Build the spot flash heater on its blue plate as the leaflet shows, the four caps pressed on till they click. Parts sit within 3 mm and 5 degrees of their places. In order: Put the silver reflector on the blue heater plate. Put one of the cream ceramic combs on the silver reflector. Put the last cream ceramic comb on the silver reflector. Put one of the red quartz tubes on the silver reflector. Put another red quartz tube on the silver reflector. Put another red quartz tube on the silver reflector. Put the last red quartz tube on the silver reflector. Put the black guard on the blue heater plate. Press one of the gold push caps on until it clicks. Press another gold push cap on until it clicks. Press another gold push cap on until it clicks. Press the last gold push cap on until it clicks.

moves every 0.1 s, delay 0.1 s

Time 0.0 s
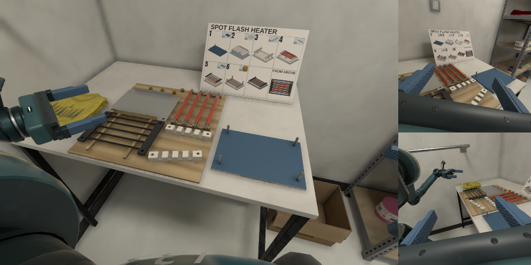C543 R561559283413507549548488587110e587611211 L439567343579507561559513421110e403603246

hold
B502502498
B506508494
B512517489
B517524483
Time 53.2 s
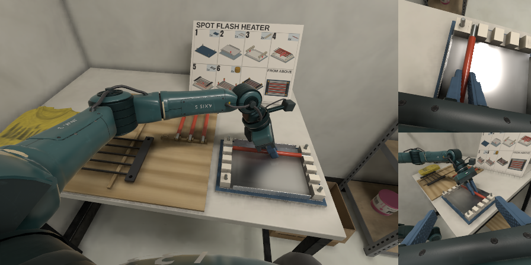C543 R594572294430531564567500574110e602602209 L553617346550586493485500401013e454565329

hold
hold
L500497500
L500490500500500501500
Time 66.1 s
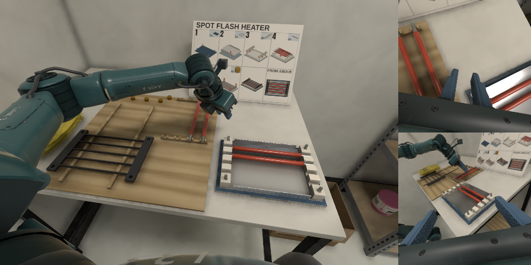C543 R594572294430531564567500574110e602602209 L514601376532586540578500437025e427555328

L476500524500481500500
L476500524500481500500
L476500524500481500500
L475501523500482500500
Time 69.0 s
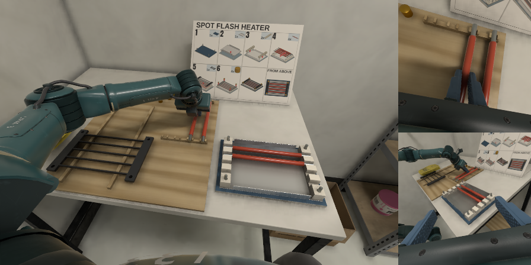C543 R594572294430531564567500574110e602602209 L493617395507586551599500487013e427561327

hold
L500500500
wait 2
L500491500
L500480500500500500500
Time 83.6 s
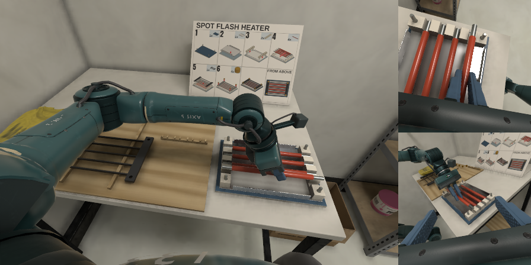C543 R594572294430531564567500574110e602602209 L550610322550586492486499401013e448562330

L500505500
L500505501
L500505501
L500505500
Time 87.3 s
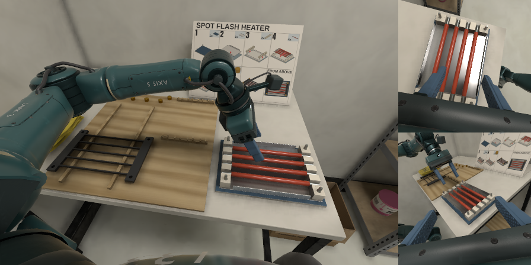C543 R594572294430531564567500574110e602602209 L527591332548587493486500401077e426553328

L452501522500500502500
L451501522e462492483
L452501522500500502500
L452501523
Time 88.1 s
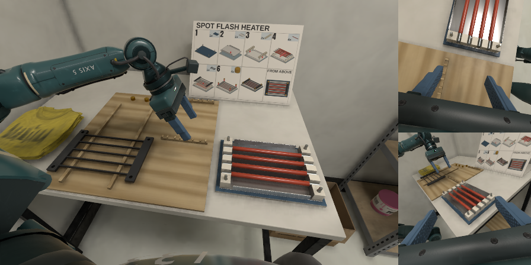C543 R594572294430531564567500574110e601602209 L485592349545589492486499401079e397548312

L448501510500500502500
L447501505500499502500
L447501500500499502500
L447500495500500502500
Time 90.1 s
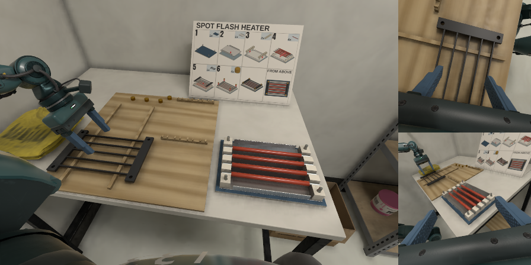C543 R594572294430531564567500574110e601602209 L426606344540592494486499401079e376537281

L501523500
L500518500
L500515500
L500508501
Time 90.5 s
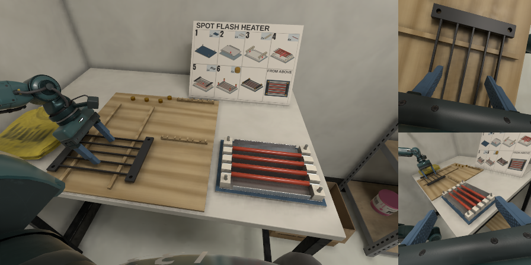C543 R594572294430531564567500574110e602602209 L426614344539592494486500401079e377538283

hold
hold
L500500499500500500460
L500500500500500500460
L500500500500500500460
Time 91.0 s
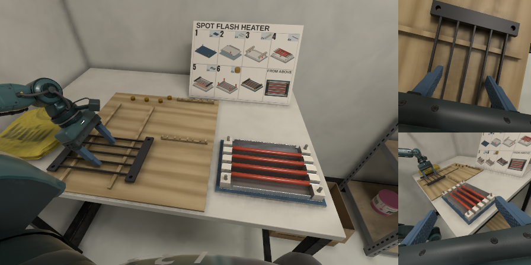C543 R594572294430531564567500574110e601602209 L426615344539592494486500401074e377538283

L500500500500500500460
L500500500500500500490
L500500500500500500490
L500500500500500500490
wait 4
L500491500
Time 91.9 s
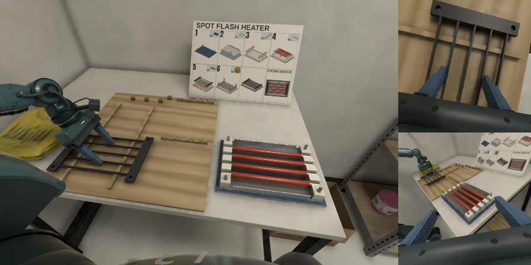C543 R594572294430531564567500574110e601602209 L426615344539592494486500401068e377538283

L501481500
L505469502
L513462505
L528470510
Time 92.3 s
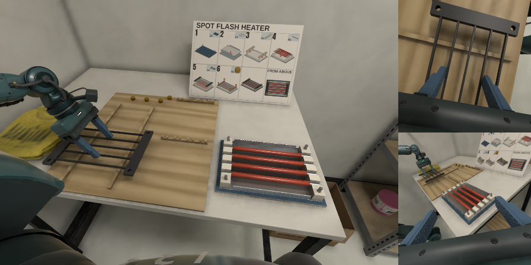C543 R594572294430531564567500574110e602602209 L429603345539592494486500401068e377537282

L541485515
L549495518
L550498517500500499500
L551498514
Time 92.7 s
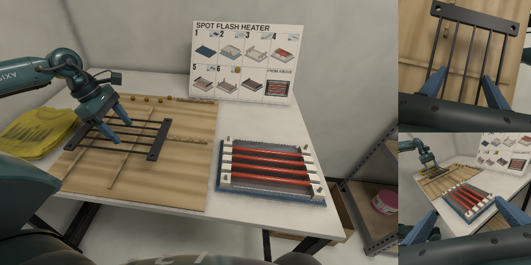C543 R594572294430531564567500574110e602602209 L448600352539592494486499401068e383543295

L551498510
L552498506e524510530
L552499501e525507528
L553499495e526507526
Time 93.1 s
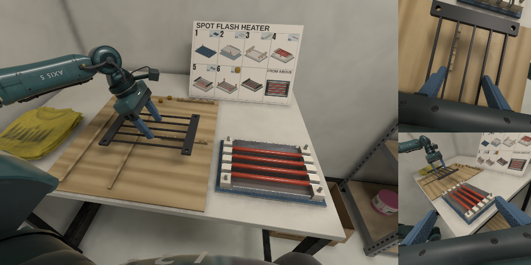C543 R594573294430531564567500574110e601602209 L470600355539592494486499401068e393548309

L552499490e525507523
L551498487e527506522
L550498485e529507521
L550499484500501499500e530505520
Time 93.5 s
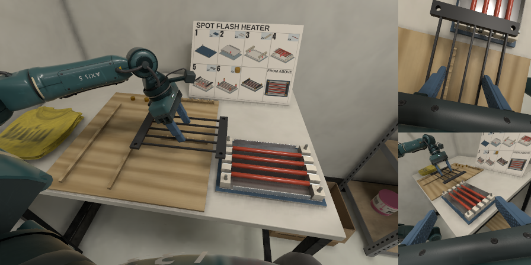C543 R594573294430531564567500574110e601602209 L492600351539592494486500401068e405551318

L550500483
L550498484
L551498484
L550499484
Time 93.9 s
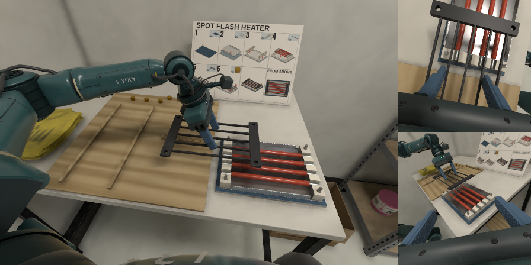C543 R594573294430531564567500574110e601602209 L513600344539592494486500401068e421553327

L550499484
L550498484
L549499484499500499500
L546501485
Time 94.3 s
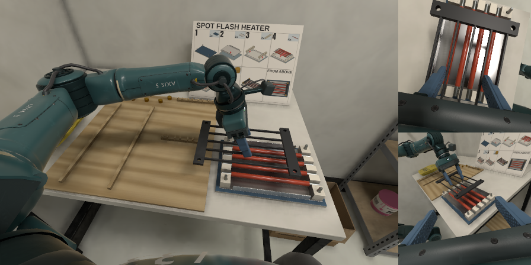C543 R594573294430531564567500574110e601602209 L534600338539592494486499401068e440555331

L541504487
L526509492
L511513496
L501510499
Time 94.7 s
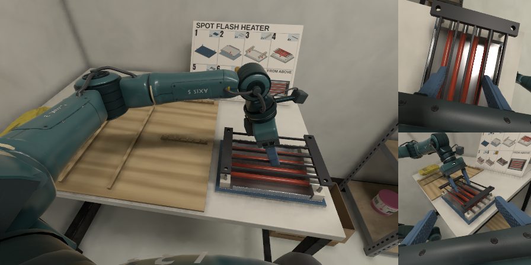C543 R594573294430531564567500574110e601602209 L546604334539592494486499401068e451557331

L500503500
hold
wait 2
L500501500501500501500
L501503500
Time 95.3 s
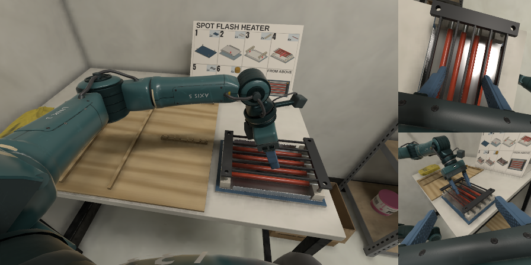C543 R594573294430531564567500574110e601602209 L547605334539592494486500401068e451557331

L501504500501500501500
L500504500
L499504500
L499505500
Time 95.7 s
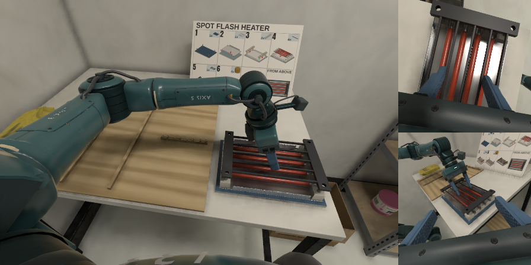C543 R594573294430531564567500574110e601602209 L547607334538592495486501401068e452558331

L500505500
L500504500
L500504500
L500504500
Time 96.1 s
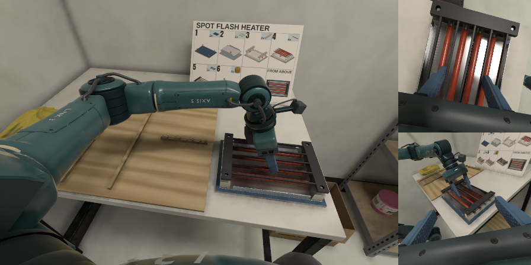C543 R594573294430531564567500574110e601602209 L547609334538592495486501401068e452559331

L500504500
L500504500
L500505499
L500504499
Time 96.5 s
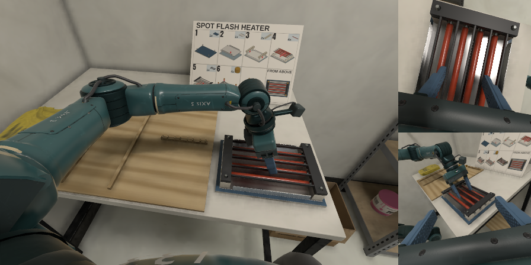C543 R594573294430531564567500574110e601602209 L547611334538592495486501401068e452560331

hold
L500499500
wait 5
L500500500500500500510
L500500500500500500507
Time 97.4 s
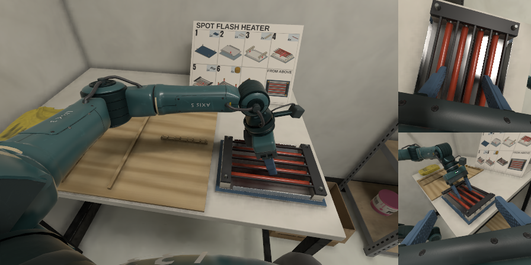C543 R594572294430531564567500574110e601602209 L547612334538592495486501401069e452560331

hold
hold
L500499500
L500491500
L498482501500499500460
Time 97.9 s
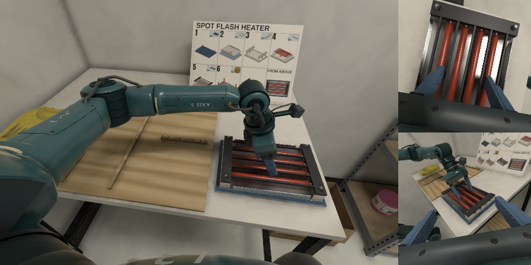C543 R594573294430531564567500574110e601602209 L547610334538592495486501401075e452559331

L488477509500495500460
L477477518501491499464
L467485527501487498500
L461494532501484498500
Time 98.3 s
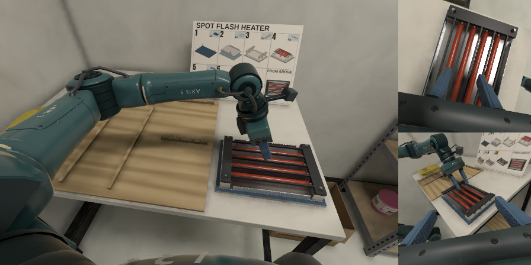C543 R594573294430531564567500574110e601602209 L538601341540592501498502400039e443555331

L457500534501482498500
L457500535502482498500
L457500535502482498500
L457500535501482498500
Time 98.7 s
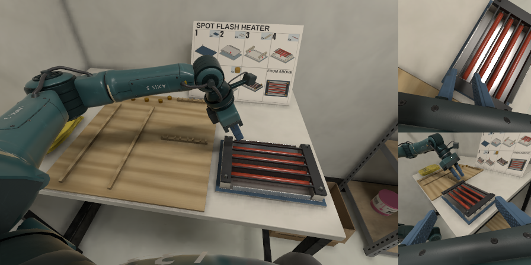C543 R594573294430531564567500574110e601602209 L520601355541590514524504403030e426555328

L457500534501482498500
L456500535502482498500
L456500535502482498500e473493488
L456500535501481498500
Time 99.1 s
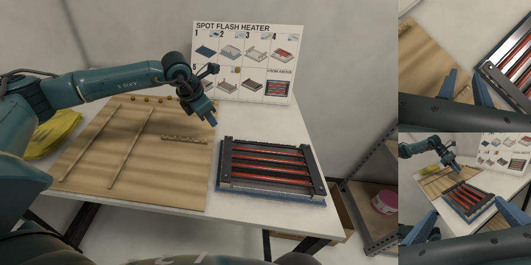C543 R594573294430531564567500574110e601602209 L501601370538589526549505413030e413553323

L456499534501481498500
L455500534501482498500
L456500534502482498500
L456500534502482498500
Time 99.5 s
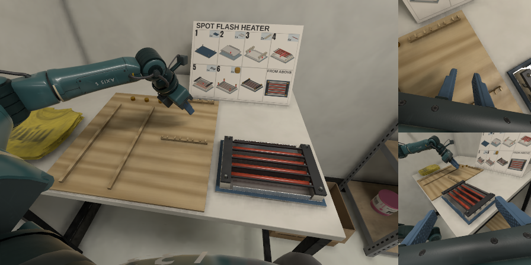C543 R594573294430531564567500574110e601602209 L482601384532587538571505429030e405552318

L455500535502482498500
L455500535502482498500
L455500534501482498500
L455500534501482498500
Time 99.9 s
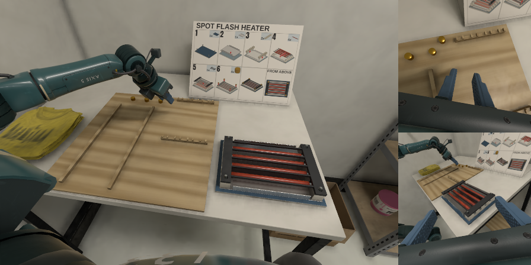C543 R594573294430531564567500574110e601602209 L463601398523585547587504451030e402552316

L455500533502482498500
L455500533502482498500e501498501
L455500533502482498500e504496504
L455500533502482498500e508500507
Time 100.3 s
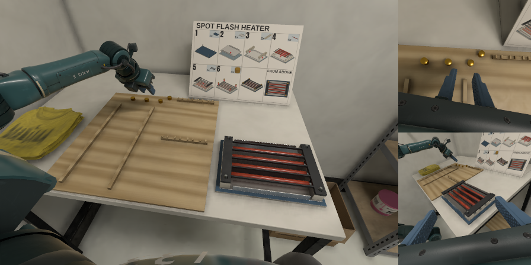C543 R594573294430531564567500574110e601602209 L445601410514583553596502472030e401552316

L457501532501483498500e511502507
L462503528501484499500
L475508519501489500500
L489513509501495500500
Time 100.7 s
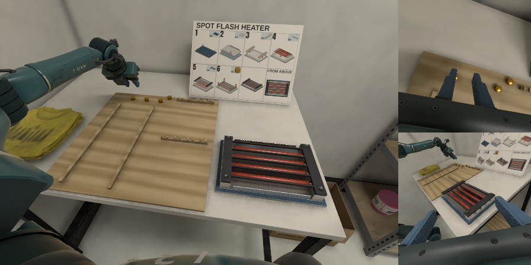C543 R594572294430531564567500574110e601602209 L427602423502582557600500497030e407552320

L497510503
hold
hold
L499506499
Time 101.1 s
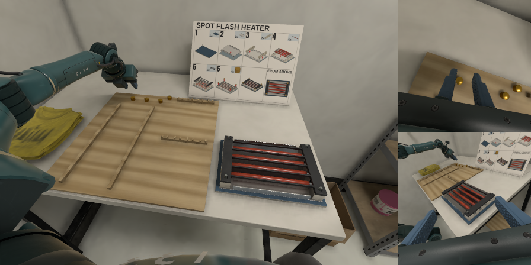C543 R594572294430531564567500574110e601602209 L426605424501582557600500498030e408553320

L498513498
L497518498500499500500
L498519498
L499518499
